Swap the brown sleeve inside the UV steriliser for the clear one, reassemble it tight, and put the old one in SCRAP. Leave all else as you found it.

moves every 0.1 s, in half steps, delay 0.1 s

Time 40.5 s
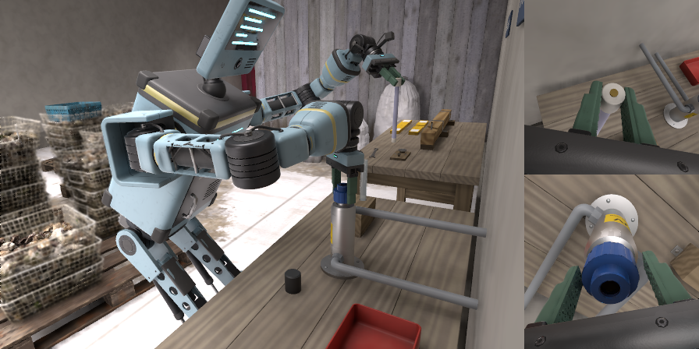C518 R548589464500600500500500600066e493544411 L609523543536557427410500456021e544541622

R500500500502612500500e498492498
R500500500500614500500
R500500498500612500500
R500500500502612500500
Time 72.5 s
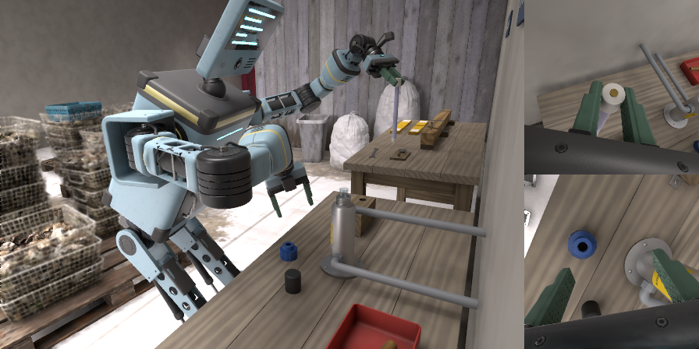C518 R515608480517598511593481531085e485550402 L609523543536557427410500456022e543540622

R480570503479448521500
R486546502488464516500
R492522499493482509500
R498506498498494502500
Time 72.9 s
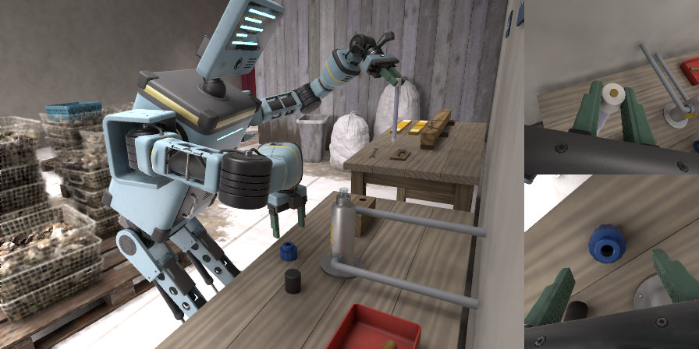C518 R511622480500600500578500563085e490554408 L609523543536557427410500456022e543540622

R500500500
hold
hold
hold
R500518500500500500495
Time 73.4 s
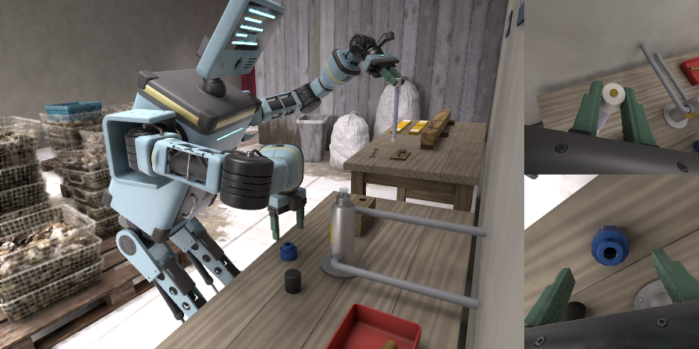C518 R511622480500600500578500563085e490554407 L609523543536557427410500456022e543540622

R498536498
R498550498
R500556498
R500554500
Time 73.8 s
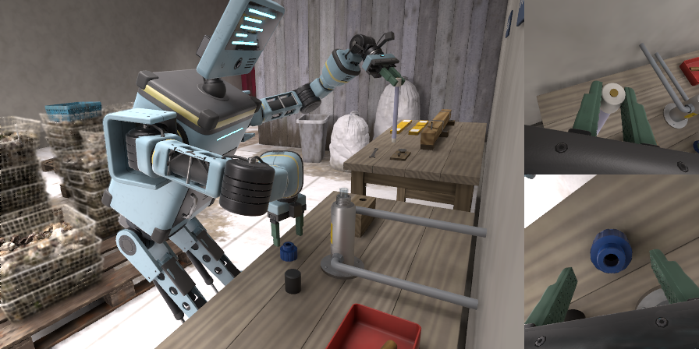C518 R511630480500600500578500563080e489560408 L609523543536557427410500456022e543540622

R500544500
R500534500
R500528500
R500516500
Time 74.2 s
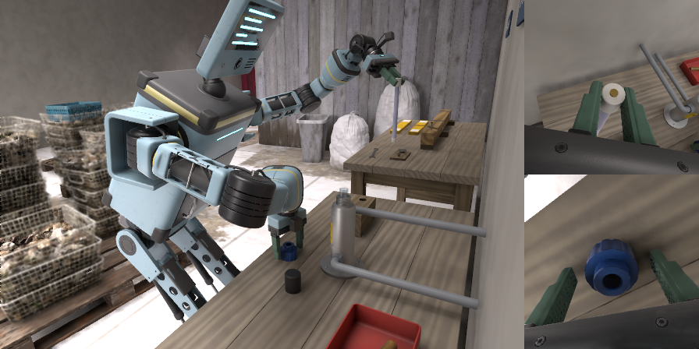C518 R511639480500600500578500563080e489564409 L609523543536557427410500456022e543540622

hold
hold
R498500500500500500460
R498500500500500500460
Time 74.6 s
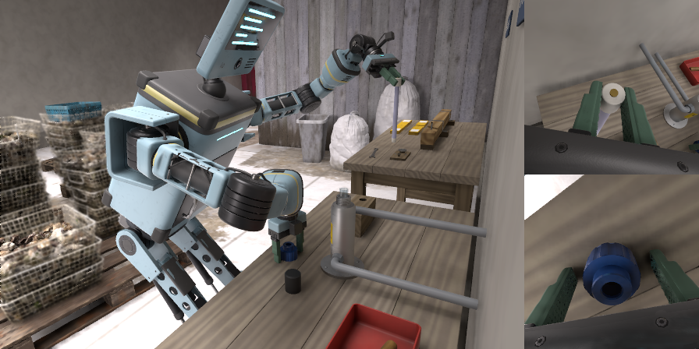C518 R511640480500600500578500563068e489565409 L609523543536557427410500456022e543540622

R500500500500500500460
R500500500500500500460
R500500500500500500490
R500500500500500500490
R500500500500500500490
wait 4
R500476500
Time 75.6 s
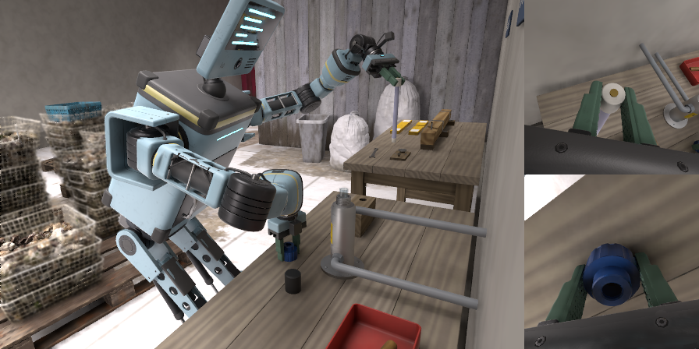C518 R511640480500600500578500563051e489565409 L609523543536557427410500456022e543540622

R500450500500496500500e503464495
R500420500500484500500e505444495
R500400500500470500500e503434493
R500390500498460500500
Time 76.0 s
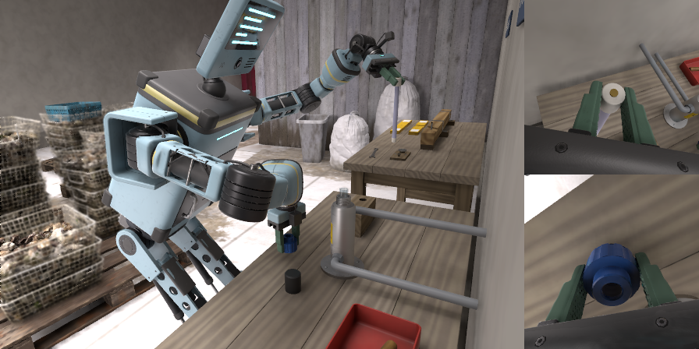C518 R511628480500600500572500569051e490554407 L609523543536557427410500456022e543540622

R500388500498456500500
R500388500500456500500
R498386500500454502500
R500386500498454502500
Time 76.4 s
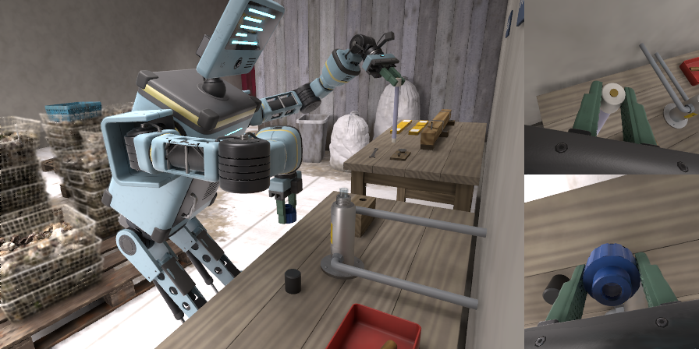C518 R511603480501600500546499589051e488540406 L609523543536557427410500456022e543540622

R504388499498454500500e490438503
R519394493500448500500e490446503
R540404484500444500500e493458505
R568430470498442500500
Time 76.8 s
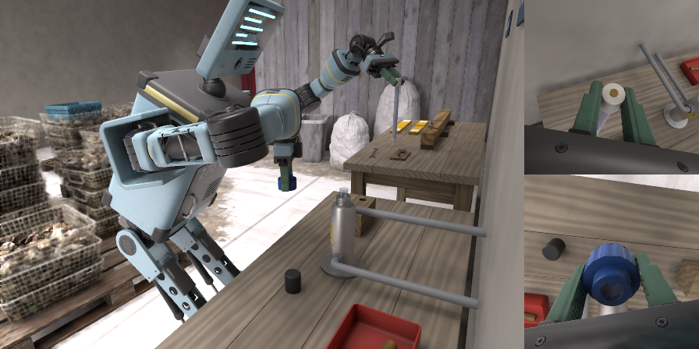C518 R515577478500600501506499600051e487529407 L609523543537557427410500456022e543540622

R589460461498444500500
R601484457498448500500
R603496455498452500500
R595508458498458498500
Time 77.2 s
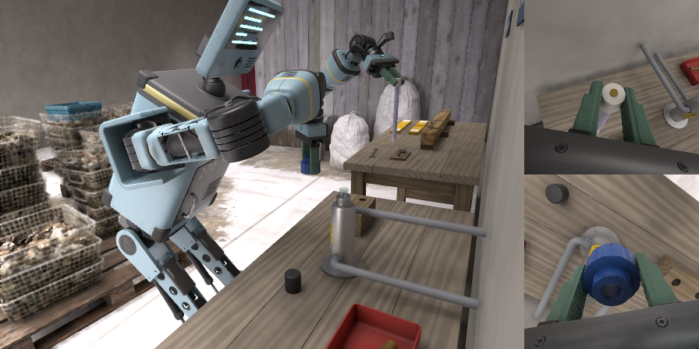C518 R533572470499600500471499596051e490531410 L610523543537557427410500456022e543540622

R582518464500464498500
R551532477498476498500
R525538488498490498500
R508528497
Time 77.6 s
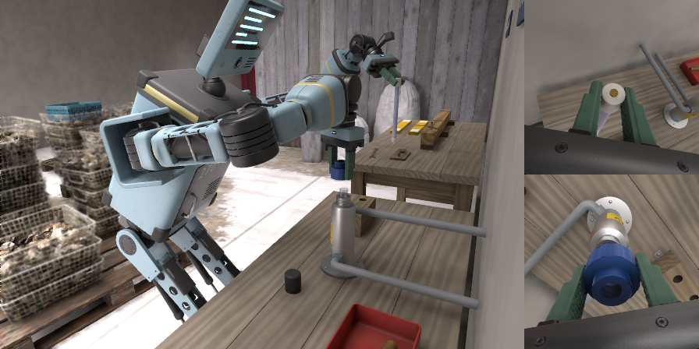C518 R547576464499600500451500587051e492535412 L610523543536557427410500456022e543540622

hold
hold
hold
R500520500
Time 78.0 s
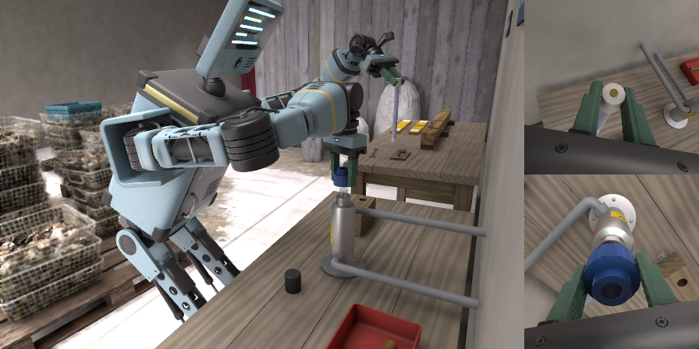C518 R548579464500600500450500587051e492536412 L609523543536557427410500456022e543540622

R500538500
R500542500500498500500
R500534500e497510494
R500530500
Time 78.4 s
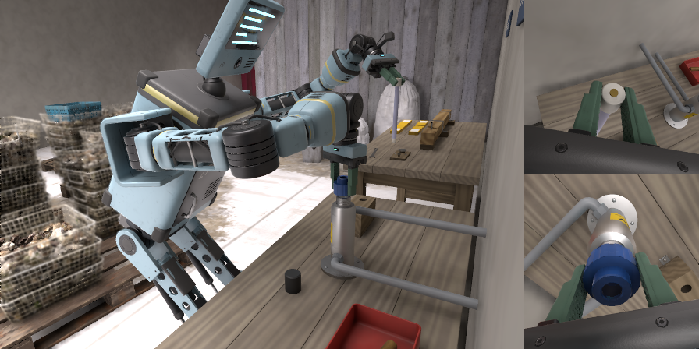C518 R547586464500600500450500586051e492539411 L609523543536557427410500456022e543540622

R500524500500508500500
R500514500502548500500
R500504500502588500500
R500504500502608500500
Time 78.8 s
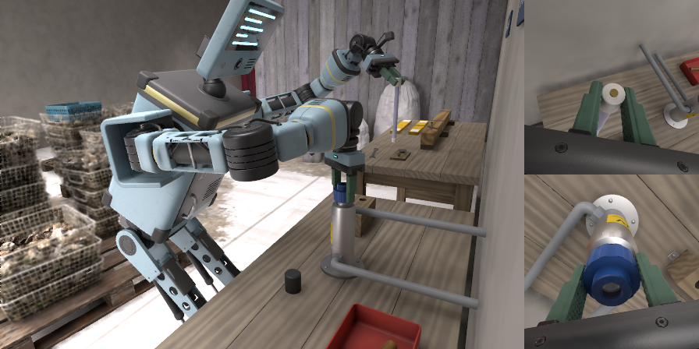C518 R548589464500600500481500598051e492540411 L609523543537557427410500456022e544541622

R500504500502612500500
R500504500502614498500e498492498
R500504500502614498500
R500504500502614498500
